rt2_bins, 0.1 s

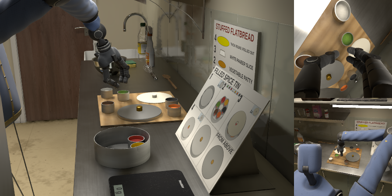R 631 217 118, 27 31 -91, 55 73 41, 21, tips 0 -22 177, 15 21 178, -15 21 178. Base. Camera 983 -1383 560, -13 94 -30, 99 13 -1

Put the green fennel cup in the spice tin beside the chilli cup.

0 125 139 121 126 130 128 220 128 128 128 128 128 128 128 128 128 128 128 128
